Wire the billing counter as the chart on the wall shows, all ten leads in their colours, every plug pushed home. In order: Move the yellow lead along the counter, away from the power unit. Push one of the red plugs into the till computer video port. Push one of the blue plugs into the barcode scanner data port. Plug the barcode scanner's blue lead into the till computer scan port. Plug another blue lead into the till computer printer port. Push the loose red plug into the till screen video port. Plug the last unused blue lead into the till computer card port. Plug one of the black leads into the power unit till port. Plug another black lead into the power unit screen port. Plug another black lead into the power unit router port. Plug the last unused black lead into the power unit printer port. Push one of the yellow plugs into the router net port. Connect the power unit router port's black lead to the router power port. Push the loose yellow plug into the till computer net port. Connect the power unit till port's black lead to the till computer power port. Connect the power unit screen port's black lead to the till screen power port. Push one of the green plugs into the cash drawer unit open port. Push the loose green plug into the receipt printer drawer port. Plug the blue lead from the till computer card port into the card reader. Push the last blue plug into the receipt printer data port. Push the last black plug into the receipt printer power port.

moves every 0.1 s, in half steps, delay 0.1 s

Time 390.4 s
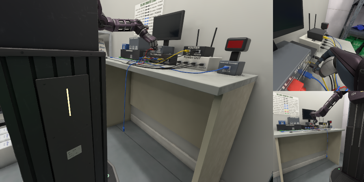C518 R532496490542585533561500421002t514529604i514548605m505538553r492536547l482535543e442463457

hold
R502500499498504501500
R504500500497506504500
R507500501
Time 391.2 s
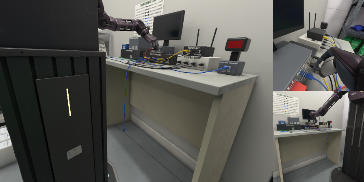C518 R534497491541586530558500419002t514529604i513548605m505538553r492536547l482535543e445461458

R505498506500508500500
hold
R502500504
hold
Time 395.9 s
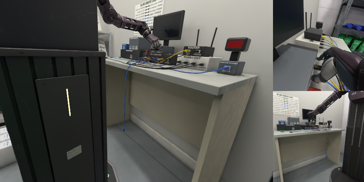C518 R538497495545586523545500411032t509509604i513570606m505537562r492534555l482534548e454453463

R475490481503476496500t509495500l500500501
R459480473503476496500t505499500l500500501
R443470472501482497500t497503500
R425466477499488498500t495504500
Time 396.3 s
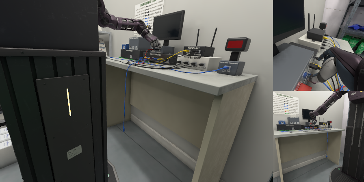C518 R533494491542585531558500418037t518504604i513570606m505536562r492534556l482533550e440459460

R411470484498492501500t495504500
R413476492499494503500
R429484495499496503500
R456490496
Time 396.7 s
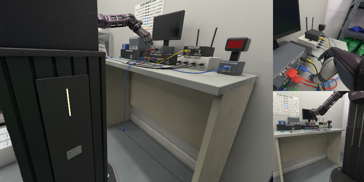C518 R518489489540586533562500422033t513508604i513570606m505536562r492534556l482533550e427460459

hold
R495498498500500500500
hold
hold
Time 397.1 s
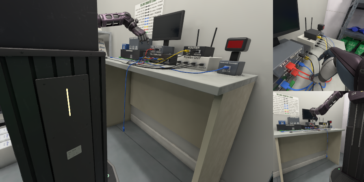C518 R513488488540586533563500422033t513508604i513570606m505536562r492534556l482533550e422460458

hold
B504496503
B512490509
B522483515
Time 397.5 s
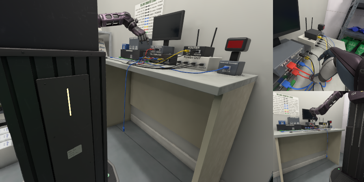C518 R512487490539586533564501423033t513508604i513570606m505536562r492534556l482533550e421460458

B530477521
B537471526
B543467531
B549463534
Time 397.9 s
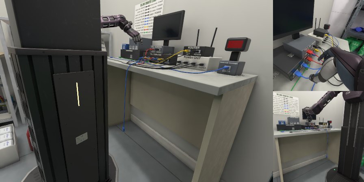C518 R500488513537586536569500427033t513508604i513570606m505536562r492534556l482533550e413460473

B552461536
B553460538
B554460539
B552461536
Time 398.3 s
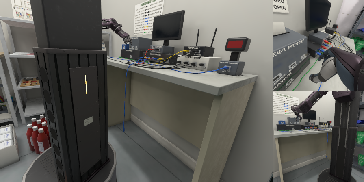C518 R477488549533586539576500435033t513508604i513570606m505536562r492534556l482533550e396460499

B549463534
B545466532
B538471527
B531475522
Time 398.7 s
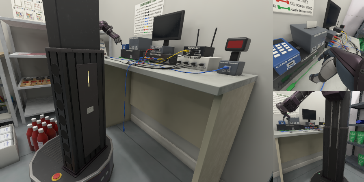C518 R450488581529586543583500444033t513508604i513570606m505536562r492534556l482533550e372460525

B523482517
B515489511
hold
hold
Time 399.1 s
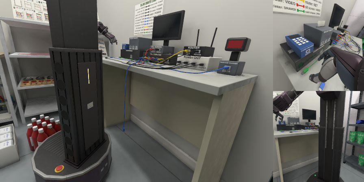C518 R441488591527586544585500447033t513508604i513570606m505536562r492534556l482533550e365460531

hold
hold
hold
hold
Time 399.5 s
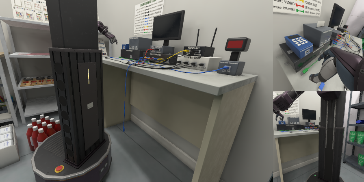C518 R442488590527586544585500447033t513508604i513570606m505536562r492534556l482533550e365460532

hold
hold
hold
hold
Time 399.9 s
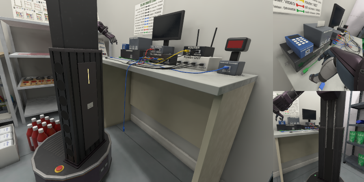C518 R442488590527586544585500447033t513508604i513570606m505536562r492534556l482533550e365460532

hold
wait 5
R502508499500494500500
R504520500500488500500
R507538501502478499500
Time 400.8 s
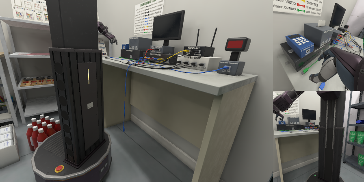C518 R442489590526586544586500449033t513508604i513570606m505536562r492534556l482533550e365461531

R511552504502470499500
R513562505502466499500
R517564503502464499500
R522560501502462499500
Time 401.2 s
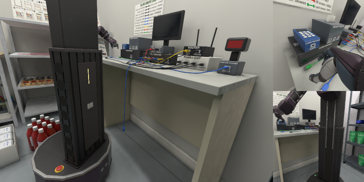C518 R444499592517585549594500467033t513508604i513570606m505536562r492534556l482533550e369466526

R532556498502462499500
R541548494502464499500
R544544490500466500500
R538534491500472500500
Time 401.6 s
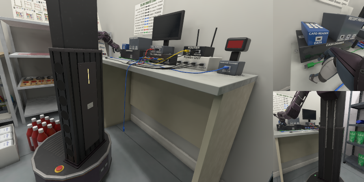C518 R451511592503585552600500494033t513508604i513570606m505536562r492534556l482533550e383475517

R526520494502480499500
R514510496
R504504498500496500500
R499500498
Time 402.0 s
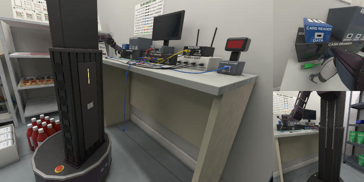C518 R455515591499585553600500503033t513508604i513570606m505536562r492534556l482533550e389477514

hold
hold
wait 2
R494504511502496499500t500496500i500504500
R491508524502494499500
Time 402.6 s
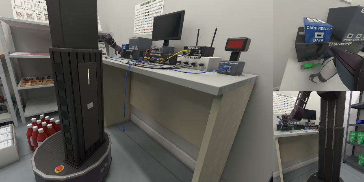C518 R455515591499585553600500503033t513508604i513570606m505536562r492534556l482533550e389477514

R488516532500492500500
R487520535500492500500
R490520525
R493516510
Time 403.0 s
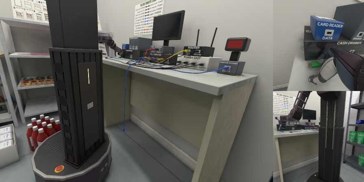C518 R453518598496585553600500508038t513505604i512574606m505536562r492534556l482533550e391476517

R496508502
R497504499
hold
hold
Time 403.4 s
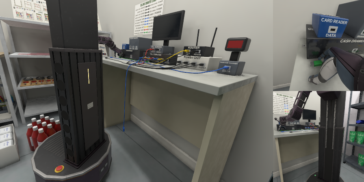C518 R452520598496585553600500508038t513505604i512574606m505536562r492534556l482533550e391476518

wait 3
Rt500506500i500497500
hold
Ri500497500
Rt500504500i500497500
Rt500504500i500496500
hold
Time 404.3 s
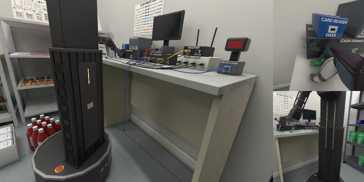C518 R452520598496585553600500508031t513510604i513571606m505536562r492534556l482533550e391476518

Rt500503500i500496500
Rt500504500i500495500
Ri500495500
Rt500504500i500494500
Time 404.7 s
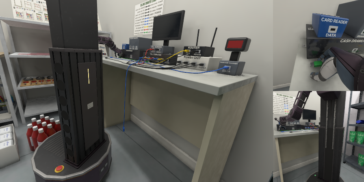C518 R452520598496585553600500508023t513515604i513565606m505536562r492534556l482533550e391476518

Rt500504500i500494500
Ri500493500
Rt499504500i500493500
Rt499504500i500493500
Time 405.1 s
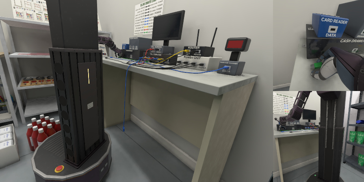C518 R452520598496585553600500508016t513519604i513558606m505536562r492534556l482533550e391476518

Rt500504500i501493500
Rt500504500i501493500
Rt500504500i501493500
Rt500501500i500496499
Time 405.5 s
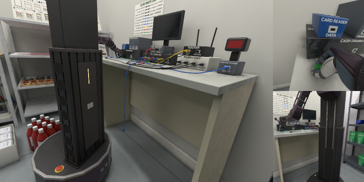C518 R452520598496585553600500508009t513523605i513551606m505536562r492534556l482533550e391476518

Rt501507498i501492497m500500499r500500499l500500499
Rt501513496i502487494m500500497r500500497l500500498
Rt502516495i503486494l501500498
Rt501515495m500500497l501500498
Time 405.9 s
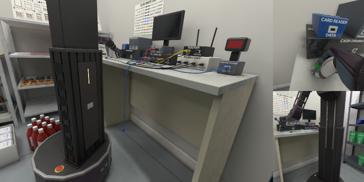C518 R452520598496585553600500508006t513524604i514548605m505537560r492534554l482533549e391476518

R499496498t501516495i502486495m500500497r500500498l501500498
R496490497r500500498
R491482495500498500500t502514496m500500497r500500498l500500498
R486476493500494500500
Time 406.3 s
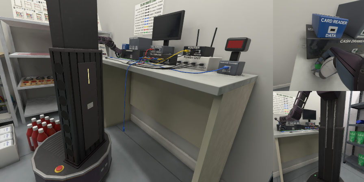C518 R452520598496585553600500508005t512525604i514548606m505537557r492534552l483533547e391476518

R484476494500490500500m500500498r500500498l500500498
R484484494500490500500m500500498r500500498
R489490496500492500500
Rm500501498r499501498l500501499
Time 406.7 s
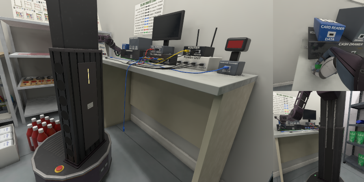C518 R450516598493585553599500513005t513524604i514548606m505537555r492534550l482533545e390477515

hold
R497498499
hold
Rr500501499l500501499
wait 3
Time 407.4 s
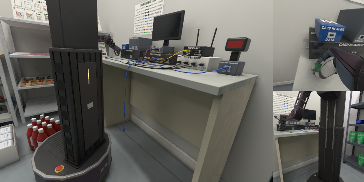C518 R449515597492585552599500515006t513524604i514548606m505538553r492535547l482535543e390477514

hold
R497500499
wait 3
R489500496
R482504495
R477514493
R477520493
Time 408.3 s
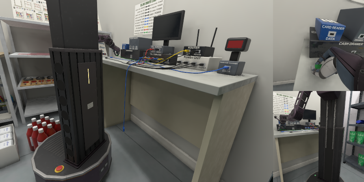C518 R447516597492585552599500515006t513524604i514548606m505538553r492535547l482535543e389477514

R482522495
R488516497
R495508498
hold
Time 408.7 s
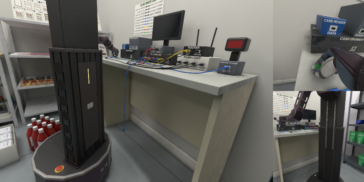C518 R444520596492585552599500515006t513524604i514548606m505538553r492535547l482535543e386478513

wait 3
Rt500508498i501492497
Rt500501500i500499500
Rt500498500i500502500
Rt500496500i500504500
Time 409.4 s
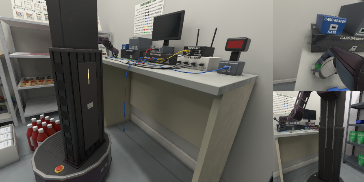C518 R444520596492585552599500515008t513523604i513549606m505538553r492535547l482535543e386478513

Rt500491500i499513499m500500502r500500501l500500501
Rt500491500i499513499m500501503l500499503
Rt500497500i499508500m500500504r500499505
Rt500501500i500502500m500500505r500499504l501498504
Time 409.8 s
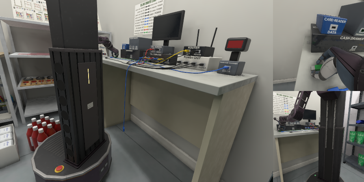C518 R444520596492585552599500515020t513516604i513559605m505538555r492535548l482535544e386478513

R499500498500496500500m500500504l500500503
R501498497500488500500m500499504r500500502
R504498494500478500500m500499503r500500502l500500501
R505496491502468499500m500499503l500500501
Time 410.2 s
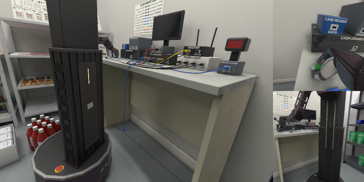C518 R444520596490585552598500520020t513517604i513561605m505537560r492534553l481534548e390479510

R507496490500462500500m500500501r500500502
R507496490501458502500m500500501l501500501
R505498491501456502500
R505502491500456500500r500500501
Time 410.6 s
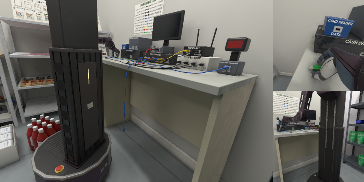C518 R445520595477585548590500544019t513517604i513561605m505537562r492534555l482533549e404481502

R505502491500462500500l500499501
R504500494501472502500
R501500497501482502500
R499500498502490499500
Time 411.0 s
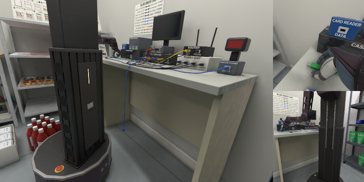C518 R445520593466585541577500563019t513517604i513561605m505537562r492534555l482533550e416479498

hold
hold
hold
hold
hold
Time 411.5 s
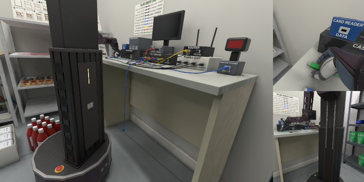C518 R446520593465585541575499566019t513517604i513561605m505537562r492534555l482532550e417479498

hold
Rt500505500i500495500
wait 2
Rt500504500i500495500
Rt500504500i500495500
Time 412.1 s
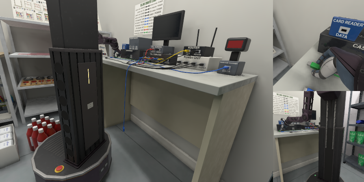C518 R446520593465585541575499566012t513522604i513557605m506537562r492534555l482532550e417479498

Rt500504500
Rt499504500i500495500
Rt500504500i501495500
Rt500504500i501495500
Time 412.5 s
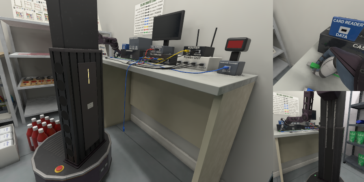C518 R446520593465585541575499566006t513526605i513552606m506537562r492534555l482532550e417479498

Rt501504499i501496499
Rt501509497i501491497m500500498r500500498l500501498
Rt501515495i502486494m500500497l501500498
R497494499t501515495i502486494r500500497
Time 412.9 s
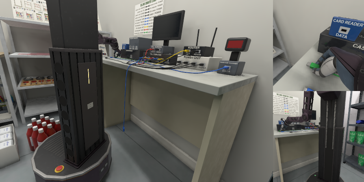C518 R446520593465585541575499566004t513527604i513550606m506537561r492534554l482533549e417479498

R496486500t501516494i502485494m500500497l501500498
R485474500m500500497r500500498
R465460501500498500500t502516495i503485495r500500498l501500498
R440450504500496500500
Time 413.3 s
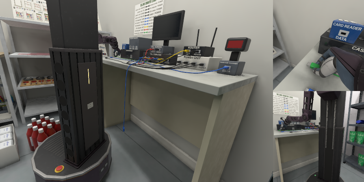C518 R444517593465585541575499566003t513528604i513550605m506537558r492534552l483533547e416479497

R417446506500494500500m500500497r500500498l500500498
R401452506500494500500
R398458504500494500500
R399464501500494500500m500500498r500500498l500501498
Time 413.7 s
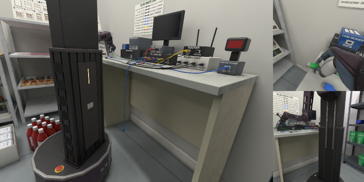C518 R425507594464585539573499569003t513528604i515550606m506537555r492534550l482533545e405481497

R402468499500494500500
R402470499500492500500e452502501
R403470501500492500500
R418476499t503515495m500501499r500501499l500501499
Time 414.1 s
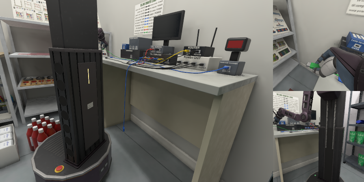C518 R409501594463585538570499571003t513528604i515550606m506537553r492534548l482534543e397482496

R437482498501496502500
R462488498
R482494500
Rt503515495r499501500
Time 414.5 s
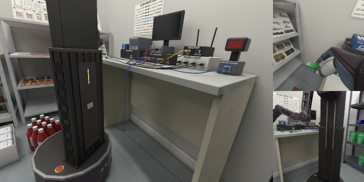C518 R398498594461584537569499573003t513528604i515550606m506538553r492535547l482535543e389482496

hold
hold
hold
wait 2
R507498497500506500500
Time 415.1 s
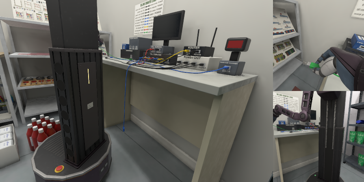C518 R398498594461584537568500573003t514528604i515550606m506538553r491535547l482535543e389482496

R518498496500512500500
R534496497499524498500
R547494498499532498500
R557494495500538500500t504515495r500501499
